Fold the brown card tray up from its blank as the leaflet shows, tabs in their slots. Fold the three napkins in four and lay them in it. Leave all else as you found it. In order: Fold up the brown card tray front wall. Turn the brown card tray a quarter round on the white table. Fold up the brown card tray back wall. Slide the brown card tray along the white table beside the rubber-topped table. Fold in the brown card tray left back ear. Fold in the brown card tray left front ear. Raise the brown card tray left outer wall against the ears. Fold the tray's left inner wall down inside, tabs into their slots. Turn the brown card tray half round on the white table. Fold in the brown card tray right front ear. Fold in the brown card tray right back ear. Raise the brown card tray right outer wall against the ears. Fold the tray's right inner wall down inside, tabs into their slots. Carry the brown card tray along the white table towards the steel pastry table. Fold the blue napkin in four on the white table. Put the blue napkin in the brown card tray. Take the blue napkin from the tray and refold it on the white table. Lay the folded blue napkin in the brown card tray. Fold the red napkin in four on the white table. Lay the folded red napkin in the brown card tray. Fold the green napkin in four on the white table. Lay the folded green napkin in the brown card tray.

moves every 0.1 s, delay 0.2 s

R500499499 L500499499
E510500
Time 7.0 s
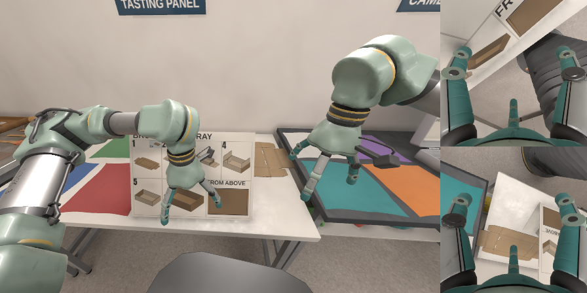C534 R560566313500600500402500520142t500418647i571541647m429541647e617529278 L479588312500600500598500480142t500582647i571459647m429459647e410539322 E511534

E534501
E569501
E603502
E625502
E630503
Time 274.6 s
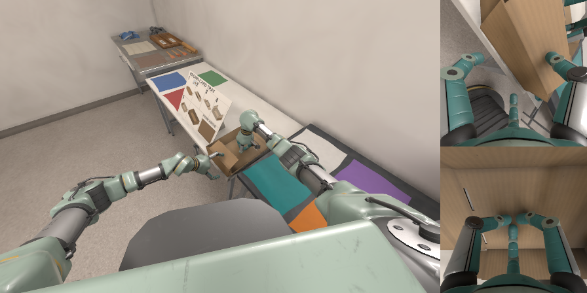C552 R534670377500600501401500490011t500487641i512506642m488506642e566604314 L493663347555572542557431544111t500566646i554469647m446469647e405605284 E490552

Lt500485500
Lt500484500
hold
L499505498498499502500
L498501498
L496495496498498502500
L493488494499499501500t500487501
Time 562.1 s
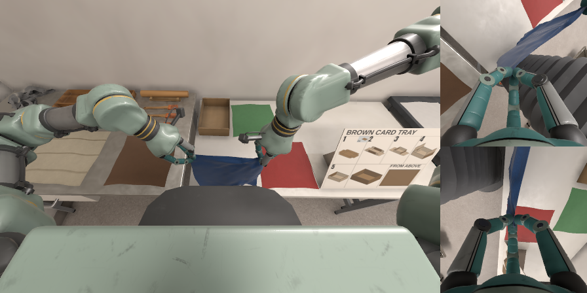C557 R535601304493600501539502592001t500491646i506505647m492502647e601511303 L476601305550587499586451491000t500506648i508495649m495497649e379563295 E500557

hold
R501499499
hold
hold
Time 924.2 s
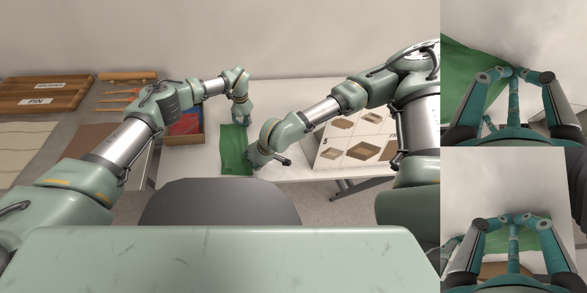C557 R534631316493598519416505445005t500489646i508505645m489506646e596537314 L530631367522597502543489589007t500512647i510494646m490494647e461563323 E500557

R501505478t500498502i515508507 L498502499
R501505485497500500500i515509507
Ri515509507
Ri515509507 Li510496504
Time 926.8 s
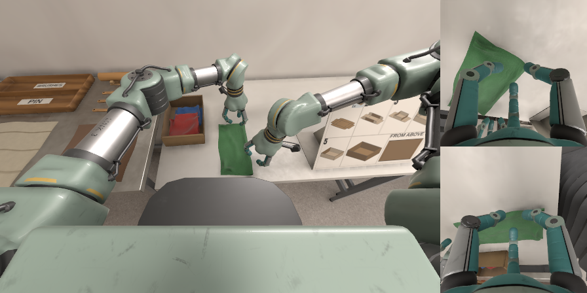C557 R535620319490599511431501428033t500476646i522512647m479512646e603530308 L519622365513599500538495592041t500529647i525486647m475486647e454556325 E500557

R502486528500483500500 L475493495498496507500
R501488524500485500500 L479494495499496506500
L486496496499497504500
R500495506
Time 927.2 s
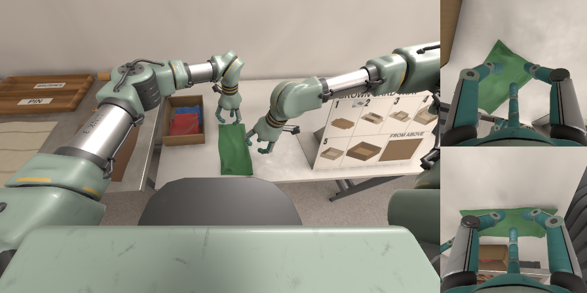C557 R536616328487599509446500416033t500476646i521512647m479512646e605528306 L511620364505600499533500594041t500529647i525486647m475486647e450552326 E500557

hold
L499498499
R499499499
L499499499
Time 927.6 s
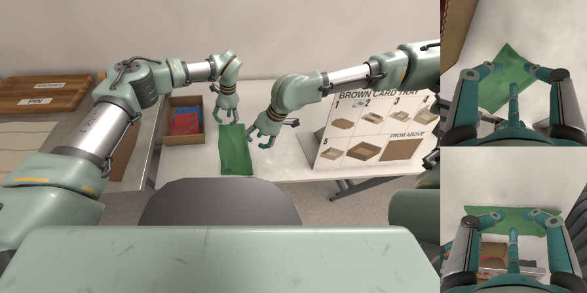C557 R537614331486599508451501413033t500476646i521512647m479512646e606528306 L509620363502600498531501595041t500529647i525486647m475486647e449551326 E500557

L496503498500499500500
L494508498
L492513497500498501500
L492515497500498500500
L493515497500498500500
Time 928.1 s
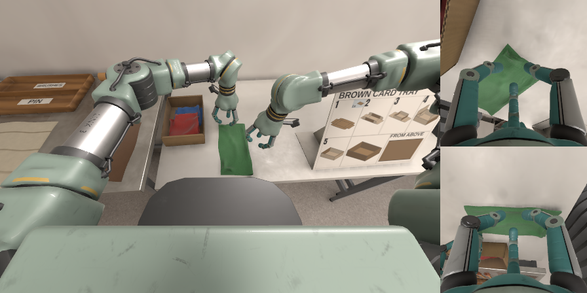C557 R536614331486599509451501413033t500476646i521512647m479512646e606528306 L508621363502600498531501595041t500529647i525486647m475486647e448551326 E500557

L494515498
L496514499
L497514499
L498510499
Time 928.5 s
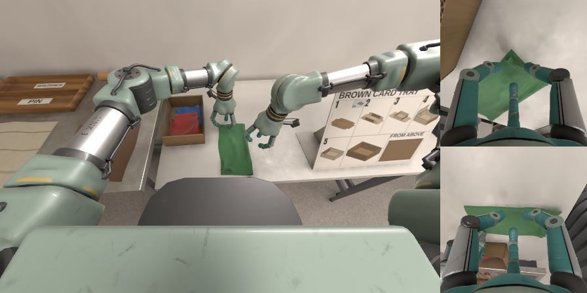C557 R536614331486599509451501413033t500476646i521512647m479512646e606528306 L506627363502600498529501596041t500529647i525486647m475486647e446555325 E500557

L499505498
hold
hold
hold
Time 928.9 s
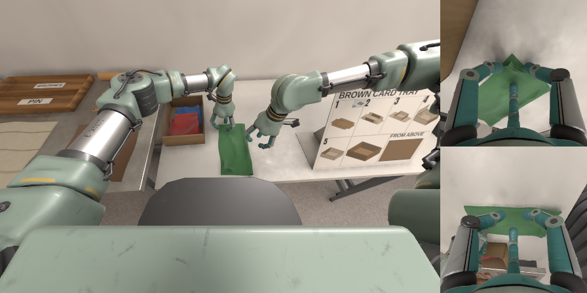C557 R536614331486599509451501413033t500476646i521512647m479512646e606528306 L505630363502600498529501596041t500529647i525486647m475486647e446557325 E500557

hold
L499500499
L499501499
L499503499
L500503499
L499503499
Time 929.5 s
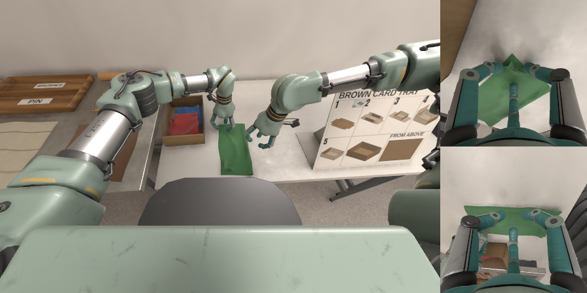C557 R537614331486599509451501413033t500476646i521512647m479512646e606528306 L505631363502600498529501596041t500529647i525486647m475486647e446558325 E500557

L500503498
L499504498
L499503498
Lt500501500
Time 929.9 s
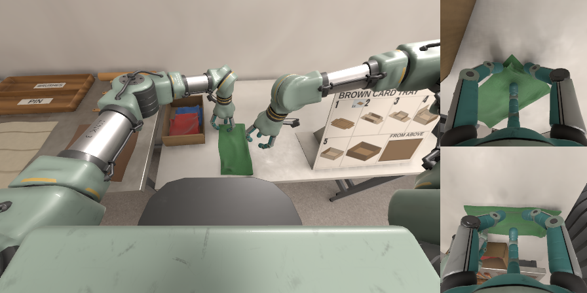C557 R537614331486599509451501413033t500476646i521512647m479512646e606528306 L505631363502600498529501596041t500529647i525485646m475486647e447558325 E500557

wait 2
Lt500496500i496502500m504502500
hold
L499502498t500495500
L499502498t500496500i497502500m504502500
Lt500496500i497502500
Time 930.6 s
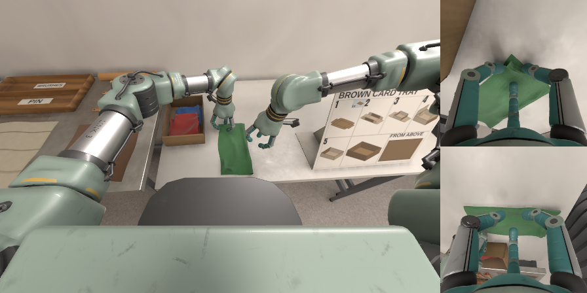C557 R537614332486599509451501413033t500476646i521512647m479512646e606528306 L505631363502600498529501596036t500526646i523487646m478487646e447558325 E500557

Lt500496500i497502500m504502500
Lt500496500i497502500m503502500
Lt500496500i497502500m503502500
Lt500496500i497502500m503502500
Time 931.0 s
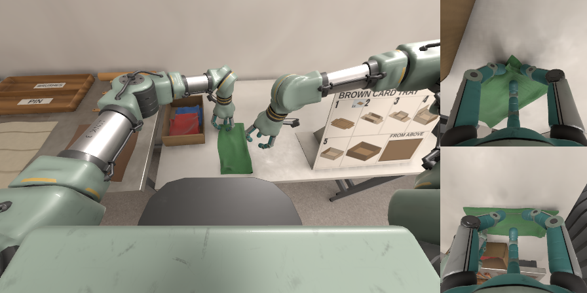C557 R536614332486599509451501413033t500476646i521512647m479512646e606528306 L505631363502600499529501596029t500522646i520488646m481489646e447558325 E500557

Lt500496500i497502500m503502500
L499503498t500496500i497502500m503502500
Lt500496500i497502500m503502500
L499502498t500496500i497502500m503502500
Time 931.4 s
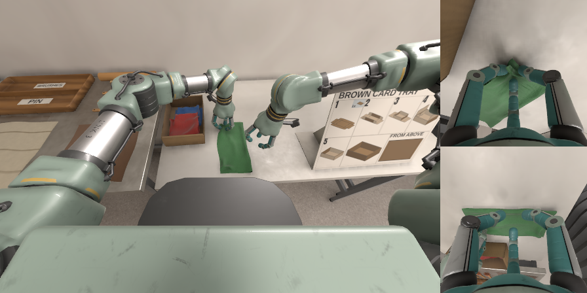C557 R536614331486599509451501413033t500476646i521512647m479512646e606528306 L506631363502600499529501596020t500517646i517491646m485491646e447558325 E500557

Lt500496500i497502500m503502500
Lt500496500i497502500m503502500
L499503497t500496500i496502500m503502500
Lt500495500m503502500
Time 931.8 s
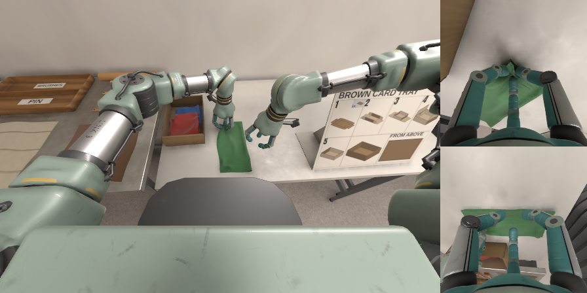C557 R536614332486599509451501413033t500476646i521512647m479512646e606528306 L506631364502600499529501596013t500513646i514492646m487492646e447558325 E500557

Lt500495500i496502500m504503500
L498502497t500495500i496502500
Lt500494500i495503500m504503500
L498503498t500498499i495503499m500500499
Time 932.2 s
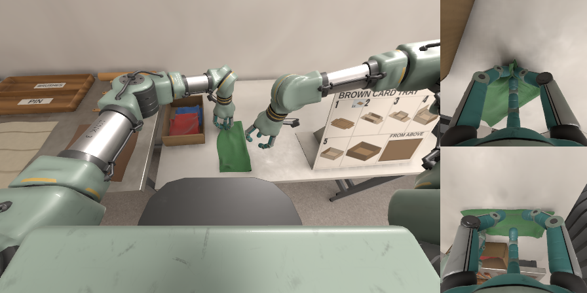C557 R536614332486599509451501413033t500476646i521512647m479512646e606528306 L506631363502600499529501596007t500509647i511493647m490494647e447558325 E500557

Lt500497499i497502499m502502499
L498503498t500491496i491506495m509506495
Lt500486493i485509491m516509491
Lt500483491i481511488m519512488
hold
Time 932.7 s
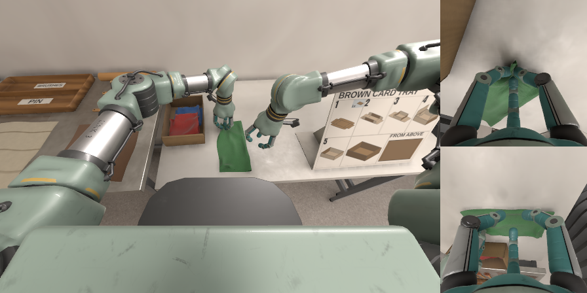C557 R537614332486599509451501413033t500476646i521512647m479512646e606528306 L506631363502600498529501596006t500509648i510494648m489493647e447558325 E500557

L499502497
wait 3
R497498509500494499500 L498501497501499496500
R495498519500489499500 L497499497503499492500
R493498528501484498500 L496498497505498488500
R492498530501483498500 L495498498505498486500
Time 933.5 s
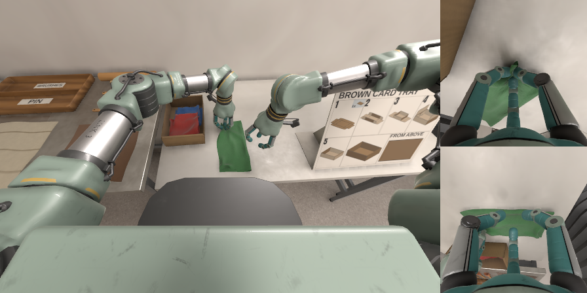C557 R536614332486599508452501412033t500476646i521512647m479512646e605528306 L506631363503600499529501596004t500508648i510493647m490494647e446558325 E500557

R492498529501483497500 L495497498505498486500
R492497529501483497500 L496496498505499486500
R492498528501483497500 L496495498506499486500
R493500528500483497500 L496496498506499486500
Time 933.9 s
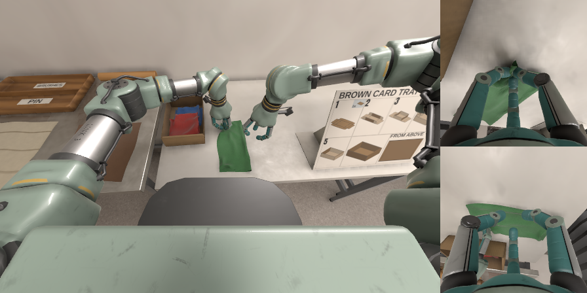C557 R535614341487599506469502405033t500476646i521512647m479512646e601530309 L505631363517599504526492596004t500508648i509493647m491494647e435562324 E500557

R492502526500482498500 L496496498505498486500
R492504524500482497500 L496496498505498487500
R491506522500481497500 L497496498503499490500
R491507521499481497500
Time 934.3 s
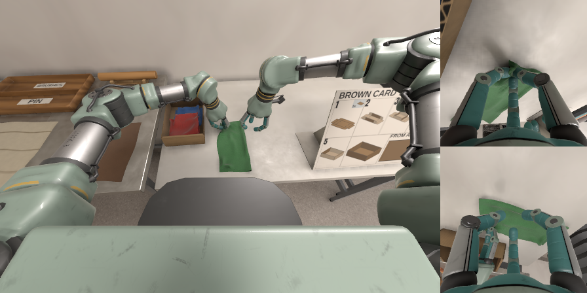C557 R533614351489599504488503401033t500476646i521512647m479512646e595532313 L504629363532594510523482596004t500507647i509492647m491494647e425567321 E500557

R491508521499480497500 L500498499
R492509521499480497500
R492509520500480497500
R491509520500481497500
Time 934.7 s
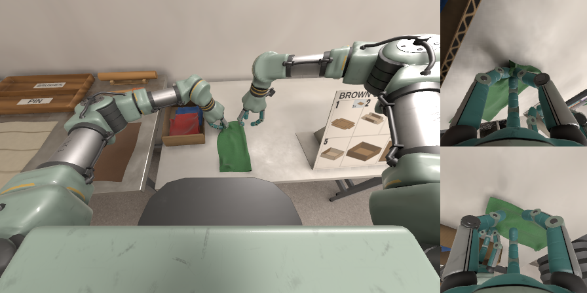C557 R530617358492600501510501401033t500476646i521512647m479512646e589537317 L504629363540591513520478595004t500507647i509492647m491494647e420570319 E500557

R491508520499481497500
R491508519499482497500e469513509
R494505513500487498500e477511507
Re487506504
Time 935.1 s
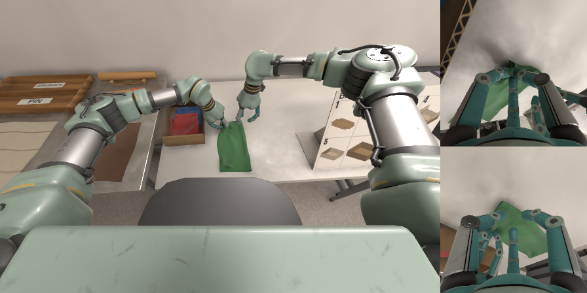C557 R528620365495600499530500405033t500476646i521512647m479512646e581542321 L504629363540591513520478595004t500507647i509492647m491494647e420570319 E500557

hold
R500498499500499500500
hold
hold
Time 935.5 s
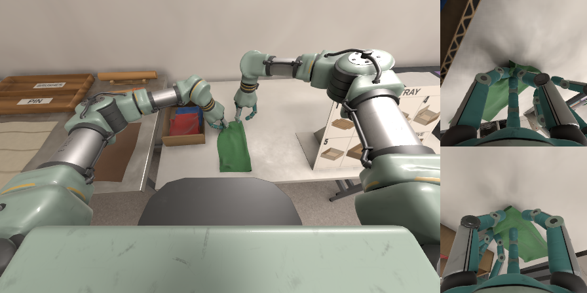C557 R526622369497600497543499410033t500476646i521512647m478512646e576545322 L504629363540591513520478595004t500507647i509492647m491494647e420570319 E500557

hold
hold
hold
L501499499
hold
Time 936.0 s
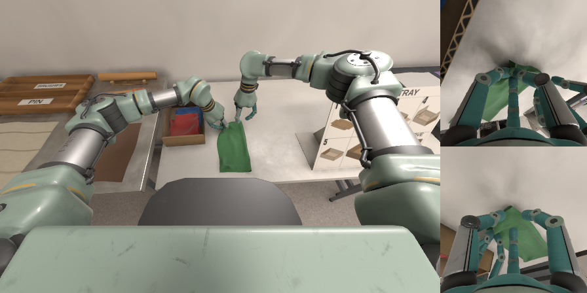C557 R526623369497600497544498410033t500476646i521512647m478512646e576545322 L504629363540591513520478595004t500507647i509492647m491494647e420570319 E500557

L501499499
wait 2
L501493498501500500500
L502488499
L502484499
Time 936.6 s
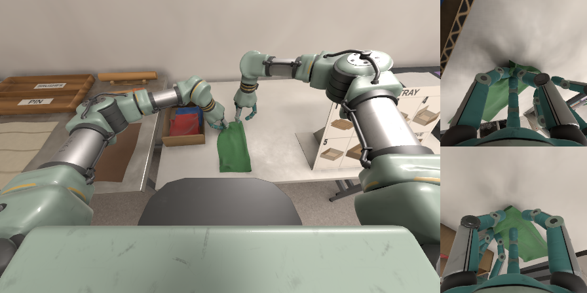C557 R526623369497600497544498410033t500476646i521512647m478512646e575545322 L505630363540591513520478595004t500507647i509492647m491494647e421570319 E500557

L502484499
L502488499
hold
L500497499
